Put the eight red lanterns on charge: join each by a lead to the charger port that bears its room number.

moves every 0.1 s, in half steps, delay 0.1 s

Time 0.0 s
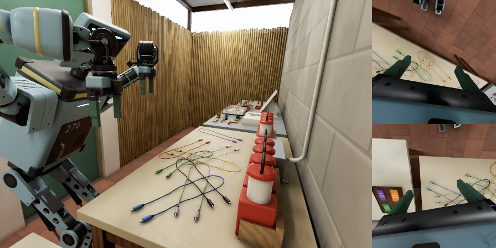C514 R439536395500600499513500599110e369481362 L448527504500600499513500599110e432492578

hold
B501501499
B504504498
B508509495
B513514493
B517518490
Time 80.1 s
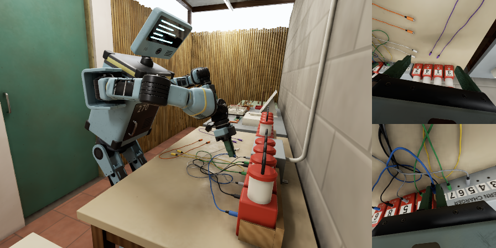C514 R552584451536591478552500586011e472515420 L544548573534591475561500579110e503515660

R550532533500486500500
R534530518500496500500
R518516506
hold
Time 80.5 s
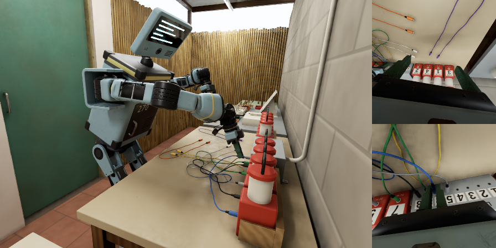C514 R564590460538591483539500592011e479521430 L544548573534591475561500579110e503515660

hold
hold
hold
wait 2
R507508497
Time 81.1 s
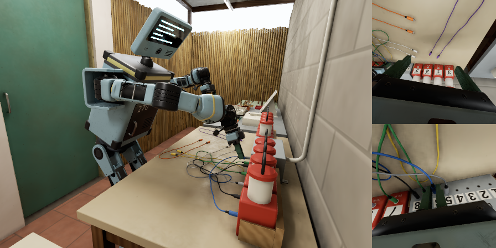C514 R564591460539591483539500592011e480521430 L544548573534591474561500579110e503515660

R515514495
R520512493
R521506492
R521502489
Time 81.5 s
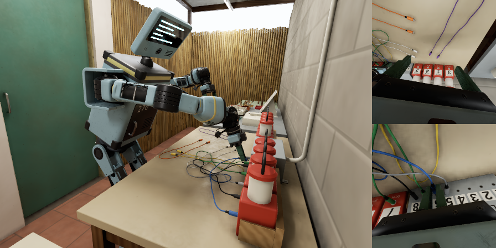C514 R567593459538591483539500592011e481523432 L544548573534591474561500579110e503515660

R521498489
R523498488
R524498487
R522498487
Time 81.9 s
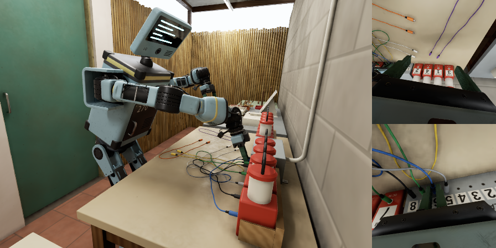C514 R569593458537591484539500592011e482525435 L543547573534591474561500579110e503515660

hold
R516498489497500493500
hold
hold
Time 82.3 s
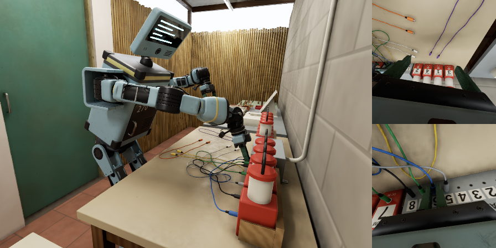C514 R570593458537592484540500592011e482525436 L543547574534591474561500579110e503515660

R508500495
R498500499
R496500500
hold
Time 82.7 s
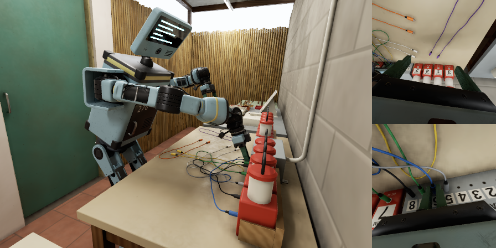C514 R571593458538591483540500592011e482525435 L544548573534591474561500579110e503515660

R497500501
hold
R497500501502500501510 L501500498500500500495
L505506487500492500500
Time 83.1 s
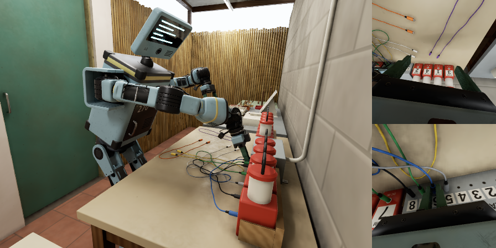C514 R571593458539590483539500592011e482525434 L544548573534591474561500579110e503515660

R495498501 L511514474500484500488
R491486504e499482495 L522528452500470500500
R485472505 L531538432500458500486
R472452504 L537544419501450498500e596486406
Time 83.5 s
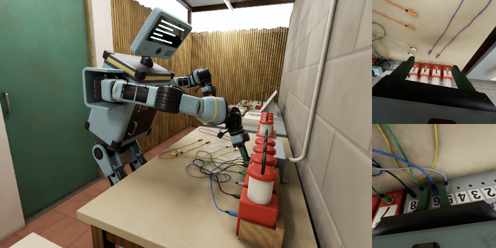C514 R569592458539591484539500592021e481523433 L546551568536591479551500586093e510513654

R453444500499498502509 L536546417501448498486e592492389
R435446480500496500500 L536544417499448497500e580496382
R419458463502496501511 L535546418498448499486
R410464451502494501500 L534546416498448499500
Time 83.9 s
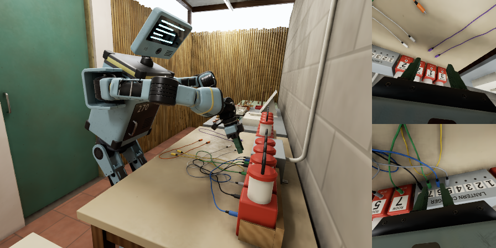C514 R562582458539590484538500592030e476515425 L553559552541591492521499598065e529512631

R410466448501492503507 L534546416500448500486
R408466447499492502500e415476428 L533546417500448500500
R408466447500494500507e409478434 L533546417498448499486
R408466447502494501500e403482440 L531546416499448497500
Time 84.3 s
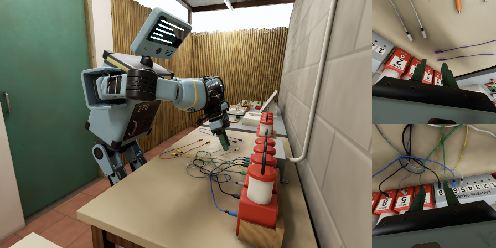C514 R541574447540590486533500594044e459510408 L561571532541591510477499597038e540516604

R408466447501494503507e399486447 L530544418499450497496
R408468447501492503500e395492454 L527554428500464500500
R410466448500492500508e391494460 L524558440500478500500e486528417
R409466450500494500500e387498467 L517552459
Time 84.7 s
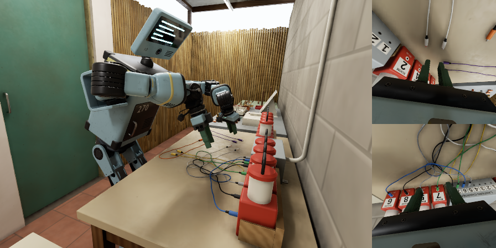C514 R524567437541591488529500596058e438507396 L567580517536590523448500585021e540523579

R409464450502494501507 L513534475498498499500
R407468449501492503500 L506520490
R410466448499492502507
R410466448500492500500
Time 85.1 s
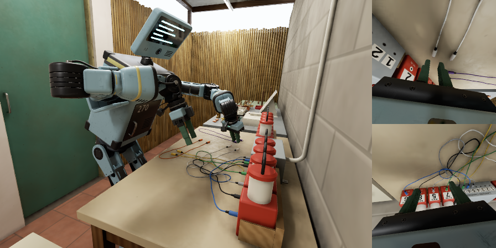C514 R502559424542590490523500597073e413508391 L570590509535590525442499581021e538527570

R410466448502494501507
R412466448502494501500
R418470451499494502503
R436478462499494502500
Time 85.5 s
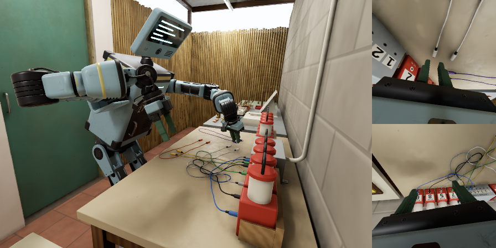C514 R483552414542590493518500598087e388515393 L570590509535590525442500582021e538527571

R459486475
R482492487
R496496495500500500500
hold
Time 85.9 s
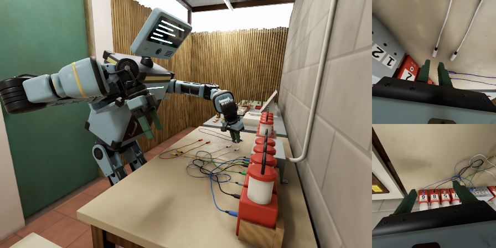C514 R473548408542591493516500599090e377519396 L570590509535590525442500582021e538527571

R500500500
L500502500
L500510500
L502522501
L503538502
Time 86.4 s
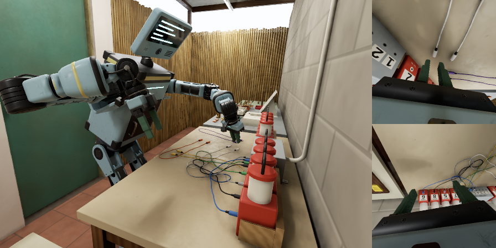C514 R473548408542591493516500599090e377519396 L570591509535590525442500582021e538527571

L505546503
L504542505
L507532504
L505526503
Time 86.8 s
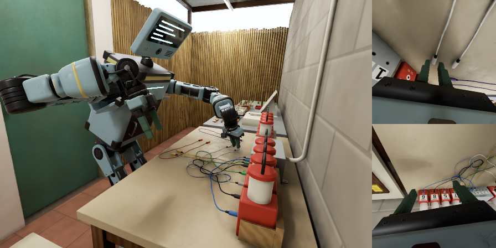C514 R473548408542591493516500599090e377519396 L571599510535590525442500582021e538532570

L503518502
L502510501
hold
hold
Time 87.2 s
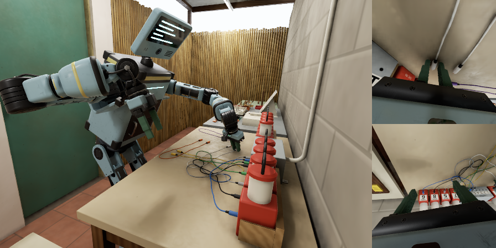C514 R473548408542591493516500599090e377519396 L572603510535590525442500582021e537534570

hold
L500498500
L500496500500498500479
hold
hold
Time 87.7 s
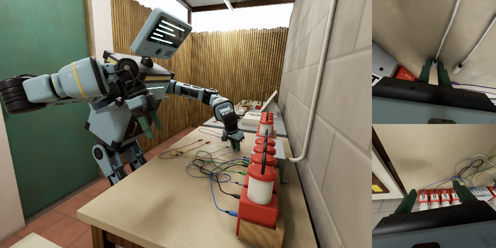C514 R473548408542591493516500599090e377519396 L572603510535590525442500581012e537534570

hold
L500498500e500490500
L499484497
L499464490500502500500
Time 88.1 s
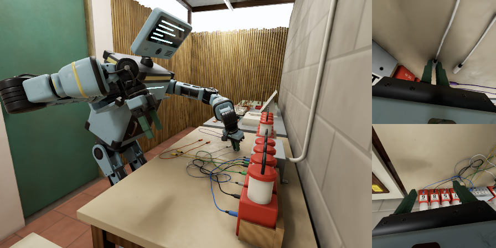C514 R473548408542591493516500599090e377519396 L572602510535590525442500581011e537533570

L498442480500506500500
L497428470500514500500
L495444453500534500500
L494472440500556500500e498478487
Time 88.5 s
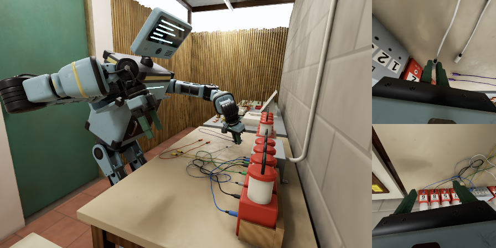C514 R473548408542591493516500599090e377519396 L572590505537590522448500586011e538528569

L492490435500566500500e497484489
L492498435500568500500e498492492
L491500437499568502500e500498493
L491502437499568502500e498500492
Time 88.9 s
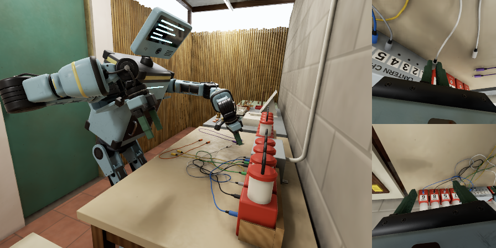C514 R473548408542591493516500599090e377519396 L570588493542590506488500599011e537524566

L493504433500564500500e494502487
L493512433500556500500e490510478
L499520448500536500500e490516473
L504520465e489514475
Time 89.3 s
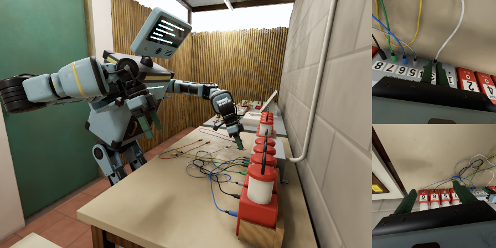C514 R473548408542591493516500599090e377519396 L568590477539591485537499593011e536525562

L505516484
hold
hold
hold
L510508494
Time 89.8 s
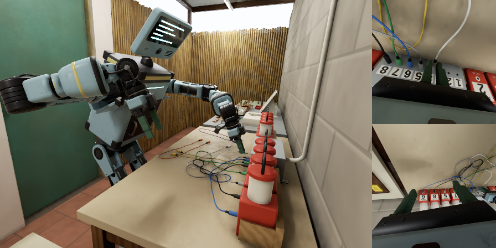C514 R473548408542591493516500599090e377519396 L569592474539591484540499592011e534527558

L519514488
L521514485
L523508486
L523502488
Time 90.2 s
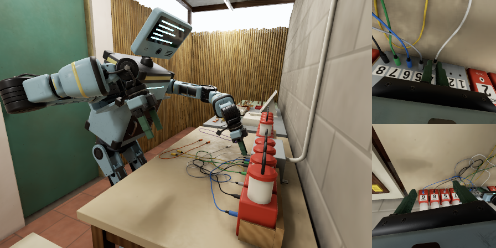C514 R473548408542591493516500599090e377519396 L572594472539591484539499592011e533529555

L524498491498500499500
L527498490
L529498490
L523498493
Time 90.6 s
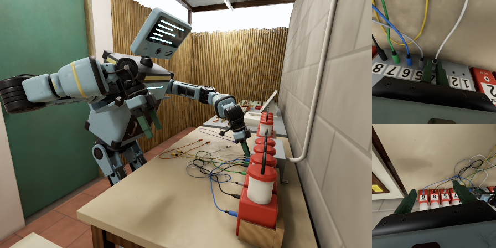C514 R472548408542591493516500599090e377519396 L575594471538591484539500592011e531530551

hold
hold
hold
L520498493
L521496492
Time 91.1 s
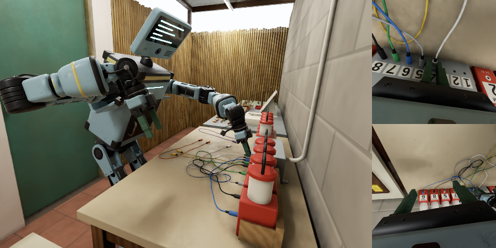C514 R472548408542591493516500599090e377519396 L576594470537592484540500592011e530530550

L523494493
L521492492
hold
hold
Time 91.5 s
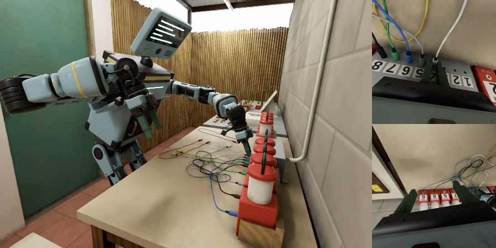C514 R472548408542591493516500599090e377519396 L577594470537592485540499592011e530530550

L517494494
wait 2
L517496494
L517498494
L520502493
L520506493
L520508493
L521510492
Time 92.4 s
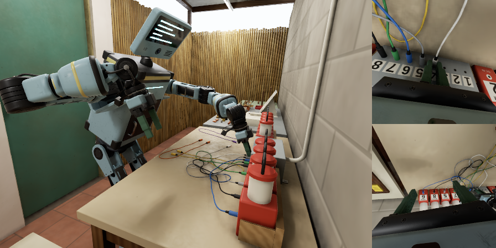C514 R472548408542590493516500599090e377519396 L577594470537591484540500592011e530530550

hold
hold
hold
L510504499
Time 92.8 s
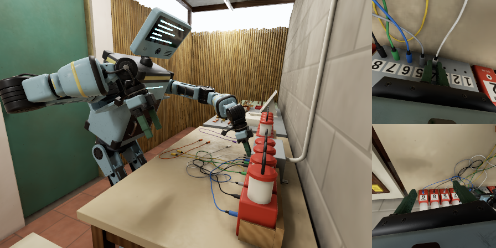C514 R472548408542590493516500599090e377519396 L577594470537591484539499592011e530531549

L499500502
L496500502
hold
hold
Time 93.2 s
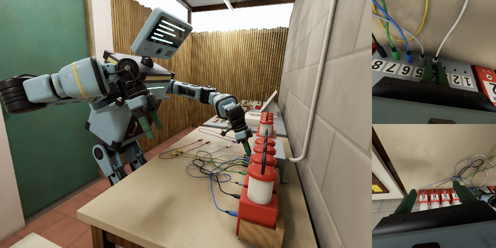C514 R473548408542591493516500599090e377519396 L577594470539590483540500592011e531530552

hold
L497498501502500501510
hold
L499498502
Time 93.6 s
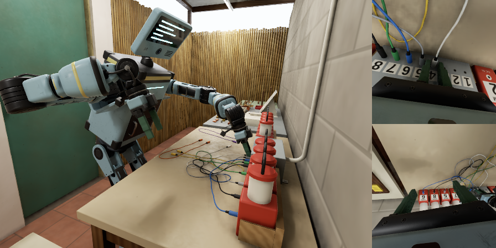C514 R473548408542591493516500599090e377519396 L576594470539591483540500592021e531530552

hold
L500498500
L493488503e504486505
L487474506e510476515
L478458517500496500500
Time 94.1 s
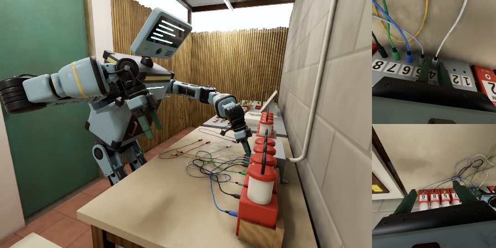C514 R473548408542591493516500599090e377519396 L576593470539591484540500592021e531529552

L469454528500488500500
L474460552500468500500
L480482577500450500500
L484496589500440500500
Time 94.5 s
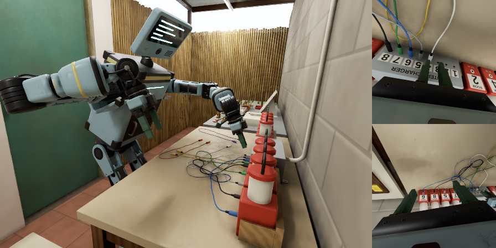C514 R473548408542591493515500599090e377519396 L570584477541590488529500596021e535523559

L485500591500436500500e513492540
L483502590502436501500e511494537
L483502590502436501500e510500538
L481502591500436500500e509504540
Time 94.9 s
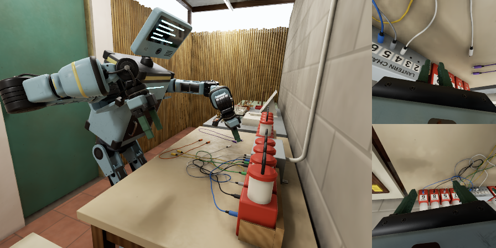C514 R473548408542591493515500599090e377519396 L567583496542590506485500599021e538522569

L482506589500438500500e508506542
L482526580502452501500
L482546569502470501500
L487544548502486501500
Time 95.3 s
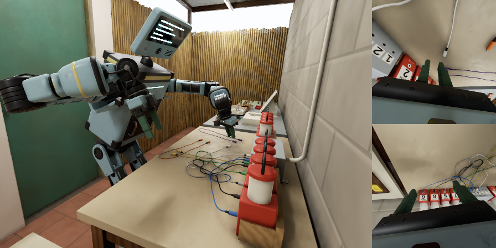C514 R473548408542591493516500599090e377519396 L563586514536591523446501584021e540524578

L492530528
L496516511
hold
hold
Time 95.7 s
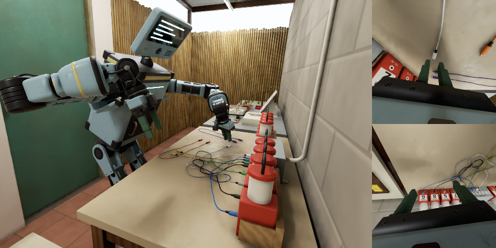C514 R473548408542591493516500599090e377519396 L561592521534591525441500581021e540528583

hold
L502514501
L503530502
L507540504500502500500
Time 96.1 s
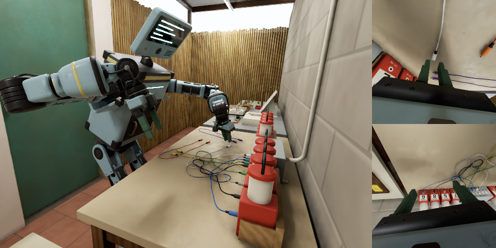C514 R473548408542591493516500599090e377519396 L561595521534591525441500580021e540528583

L509540505
L506534506
L507526504e499506502
L503512502
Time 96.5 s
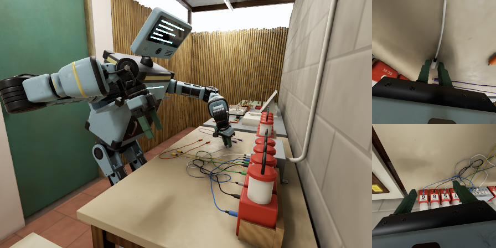C514 R473548408542591493516500599090e377519396 L563602522534591525441500581021e539533583

L500504500
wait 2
L500498500
L500496500500500500479
hold
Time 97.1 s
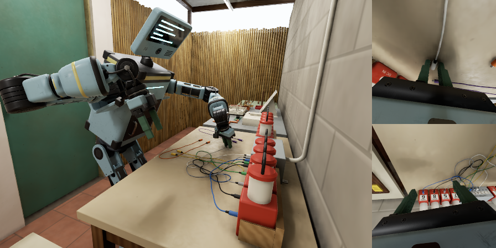C514 R473548408542591493516500599090e377519396 L563603523534591525441500581021e540532583

hold
hold
L500496500
L504484500
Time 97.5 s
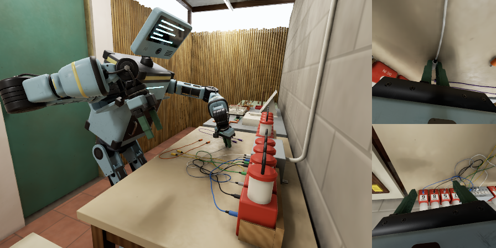C514 R473548408542591493516500599090e377519396 L563603523534590525441500581011e540532583

L510466503
L519442507500506500500
L529428510500514500500
L542444511500536500500e505460538
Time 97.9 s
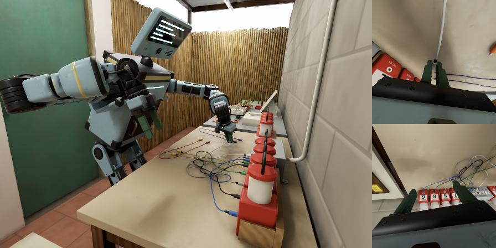C514 R473548408542591493516500599090e377519396 L566594523536590524444500583011e540529585

L552474515500556500500e502470550
L556492515500566500500e498482557
L555498514499568502500e496490558
L555500514500568500500e494494557
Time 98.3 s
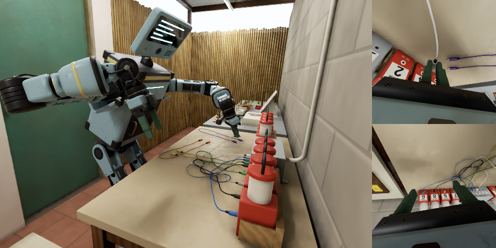C514 R473548408542591493516500599090e377519396 L577588526542591508482500598011e541522595

L555502514500568500500e493498554
L556504512500566500500e492502544
L553510513500558500500e493506531
L546516509500534500500
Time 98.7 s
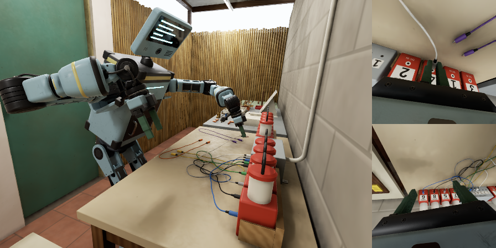C514 R473548408542591493516500599090e377519396 L589589529540591488530500595011e539522606

L535522504500514500500
L518516501
hold
hold
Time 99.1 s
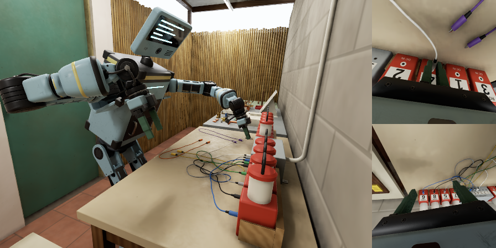C514 R473548408542591493516500599090e377519396 L595592530539591483540500592011e539524607

hold
hold
L509508496
L519514492
L521514492
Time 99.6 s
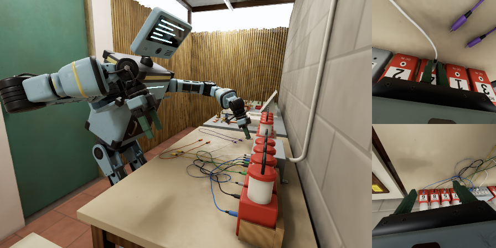C514 R473548408542591493516500599090e377519396 L595593530539591483540500592011e539524606

L524508491
L522502490
L524498491
L528498489
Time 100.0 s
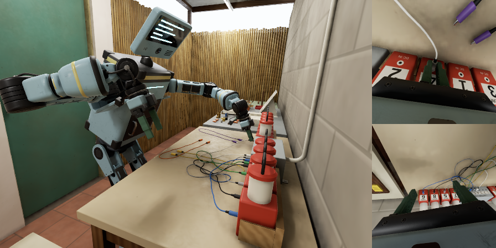C514 R472548408542591493516500599090e377519396 L599595528538591484540499592011e540526602

L528498489
L521498492
hold
hold
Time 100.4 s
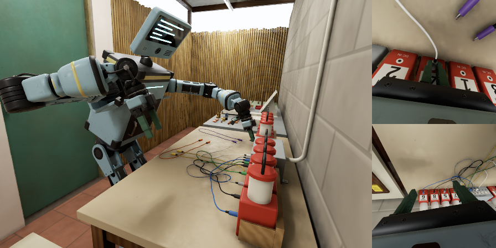C514 R472548408542590493515500599090e377519396 L601595528537592485540499592011e540527599

hold
L521496492
L521494492
L523492493
L524490491
hold
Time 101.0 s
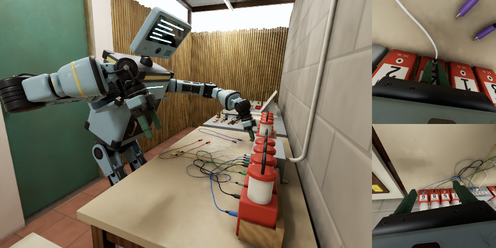C514 R472548408542591493516500599090e377519396 L601594527536592485540499592011e540526599

L521490492
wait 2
L519492492
L520494493
L521498492
L521500492
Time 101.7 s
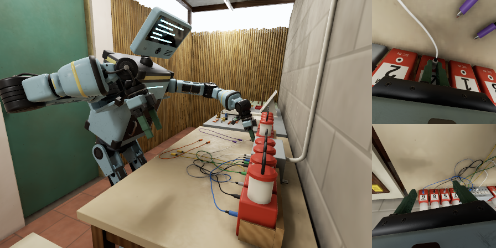C514 R472548408542590493516500599090e377519396 L602594527536592485540499592011e540526598

L521504492
hold
hold
L520506493
